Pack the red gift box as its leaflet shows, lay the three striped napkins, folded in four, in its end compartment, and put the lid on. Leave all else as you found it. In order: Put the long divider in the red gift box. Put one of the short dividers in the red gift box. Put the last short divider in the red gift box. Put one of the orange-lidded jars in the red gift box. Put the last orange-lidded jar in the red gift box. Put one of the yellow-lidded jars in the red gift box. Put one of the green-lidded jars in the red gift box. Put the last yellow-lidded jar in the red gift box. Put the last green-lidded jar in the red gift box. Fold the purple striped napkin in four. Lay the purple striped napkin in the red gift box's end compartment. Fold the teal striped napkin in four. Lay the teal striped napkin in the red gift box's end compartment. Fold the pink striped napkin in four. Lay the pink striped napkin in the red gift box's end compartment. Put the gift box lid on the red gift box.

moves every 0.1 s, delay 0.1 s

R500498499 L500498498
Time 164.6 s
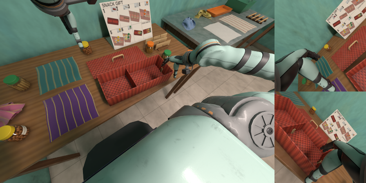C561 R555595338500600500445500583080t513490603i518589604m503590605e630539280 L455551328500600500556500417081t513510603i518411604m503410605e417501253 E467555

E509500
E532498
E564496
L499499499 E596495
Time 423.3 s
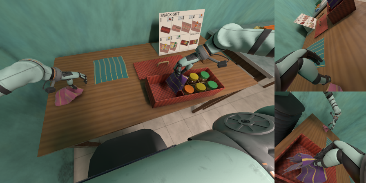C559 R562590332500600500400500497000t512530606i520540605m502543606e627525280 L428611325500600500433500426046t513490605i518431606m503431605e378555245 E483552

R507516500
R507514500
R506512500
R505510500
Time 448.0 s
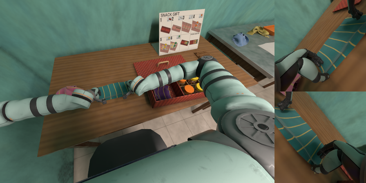C559 R498630330500600500460500592030t513517605i518561606m503560605e579568322 L450630315500600500520500402030t513482605i518439606m504440605e390568259 E483552

R500489499 L500489499
R501487499 L501487499
R501486499 L501486499
R500486499 L500487499
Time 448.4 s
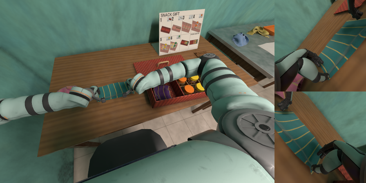C559 R498626330500600500460500592030t513518605i518561606m503560605e580565323 L450626315500600500520500402030t513482605i518439606m504440605e389566259 E483552

R500488499 L500487500
R500490500 L501489499
R500492499 L501493499
L500496499
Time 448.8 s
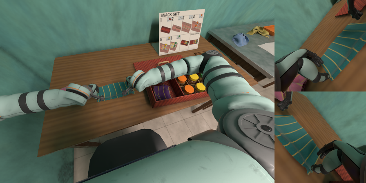C559 R498621330500600500460500592030t513518605i518561606m503560605e580563323 L450621315500600500520500402030t513482605i518439606m504440605e389563260 E483552

hold
hold
R500498500500498500500t500498500i500502500m500503500 L499498498t500502500i500498500m500497500
R499498500500496500500t500495500i500505500m500505500 L497497497t500505500i500495500m500495500
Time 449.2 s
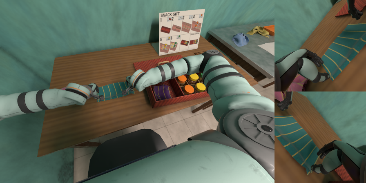C559 R498621330500600500459500591030t513517605i518561606m503560605e580562323 L450621315500600500520500402030t513482605i518439606m504439605e388562260 E483552

R498498499500495500500 L496496496500499500500
R497498499500494500500t500497500 L495496494
R497498500501493500500 L494495494
R496498500500492500500 L493495494500499500500
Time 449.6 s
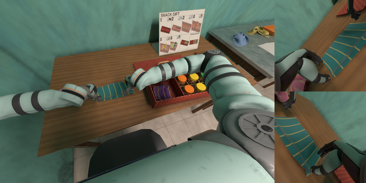C559 R497621330500600500452500587039t512513605i518565606m503565605e581562323 L448620313500600500521500402040t513487605i518434606m504435605e387561258 E483552

R496499500500491500500e501495501 L492494492
R495498500500490501500 L491494492500499500500
R495498500500489501500 L490494492e493491491
R495498500500489500500 L490493491500499500500
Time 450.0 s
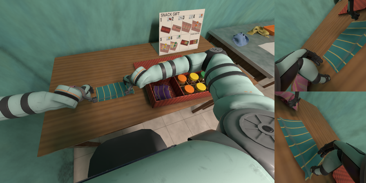C559 R494620331500600500439500579039t512513605i518566606m503565605e581560323 L444618310500600500522500402040t513487605i518434606m504435605e384559254 E483552

R495498500500489500500 L490493491500498500500
R495498500500489500500 L490494491
R495498500500489500500 L490494491500499500500
R495498500500489500500 L490494492500499500500
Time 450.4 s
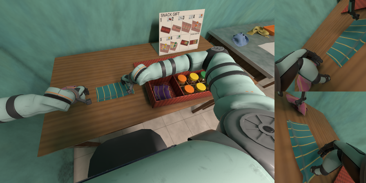C559 R492620331500600500426500568039t512513605i518566606m503565605e582559323 L439615306500600500524500403040t513487605i518434606m504435605e381555249 E483552

R495498500500489500500 L490494492500499500500
R495498500500489500500 L489494492500498500500
R495498500500489501500 L488495493
R495498500500489501500 L489496493500498500500
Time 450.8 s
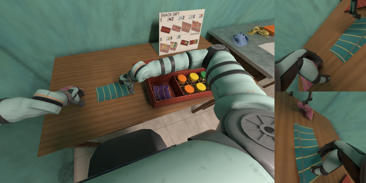C559 R490620332500600500416500554039t512513605i518566606m503565605e581557324 L434613303500600500526500404040t513487605i518434606m504435605e378552243 E483552

R496498500500489500500 L489497493500497500500
R495498500500489500500 L488497494
R494499499500489500500 L487496494500498501500
R493500499500489500500 L488496494500497501500
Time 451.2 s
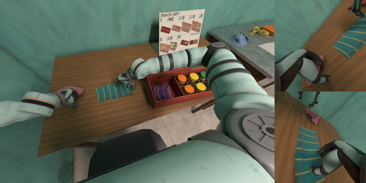C559 R487620332500600500408500539039t512513605i518566606m503565605e580555324 L429613301500600500529500404040t513487605i518434606m504435605e376550237 E483552

R492502500500489500500 L488497494500498500500
R492503499500489500500 L488497494500498500500
R492502499500489500500 L488496494500498500500
R492502499500489500500 L488496494500498500500
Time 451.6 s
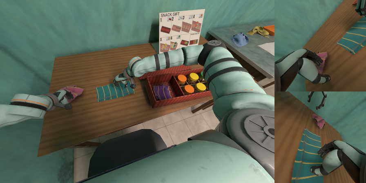C559 R483622332500600500402500522039t512513605i518566606m503565605e577554325 L423612298500600500533500405040t513487605i518434606m504435605e374547232 E483552

R492502499500489501500 L488496494500497500500
R492502499500489501500 L488497494
R492502499500489500500 L488497494500498500500
R492502499500489500500 L488496494500497500500
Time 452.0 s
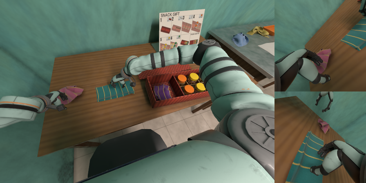C559 R479623332500600500400500505039t512513605i518566606m503565605e572554326 L417611296501600500536500407040t513487605i518434606m504435605e373543226 E483552

R492502499500489500500 L488496495500497501500
R493502499500489500500 L488497496500497501500
R493502499500489500500 L487498497500497500500
R493502500500489500500 L487499497500497500500
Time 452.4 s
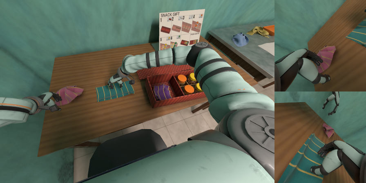C559 R476625332500600500401500487039t512513605i518566606m503565605e567557327 L411610294500600500540500408040t513487605i518434606m504435605e373541221 E483552

R493502499500490500500 L489498498500497500500
R494503499500492500500 L491498499500498500500
R496506500500494501500 L491498499500498501500
R497510499501495501500 L492498499500498500500
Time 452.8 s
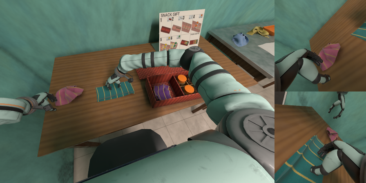C559 R472627332500600499404500473039t512513605i518566606m503565605e563561326 L406610293500600500544500410040t513487605i518434606m504435605e373539217 E483552

R499511499501497500500e493508498 L494498499500498500500
R501511499e495506499 L496499499
R502508499 L497499499500499500500
R501506499 L498498499500499500500
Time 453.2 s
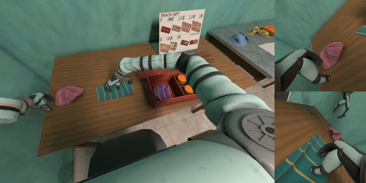C559 R471632332500600500405500470039t512513605i518566606m503565605e560565325 L403610293500600500546500411040t513487605i518434606m504435605e373537216 E483552

hold
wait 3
Rm500501500
R502500499t500506500i500495500m500495500
R501501499
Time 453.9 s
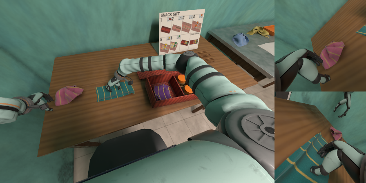C559 R471633332500600500405500470039t512513605i518565605m503565605e560566325 L402610293500600500546500411040t513487605i518434606m504435605e373537215 E483552

Ri500495500
Rt500505500i500494500m500495500
R502501500t500505500i500494500m500495500
Rt500505500i500494500m500495500
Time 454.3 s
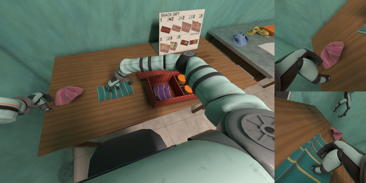C559 R471633332500600500405500470030t512518605i518561606m503560605e560566325 L402610293500600500546500411040t513487605i518434606m504435605e373537216 E483552

Rt500505500i500494500m500495500
Rt500505500i500494500m500495500
Rt500505500i500493500m500495500
Rt500506500i500493500m500495500
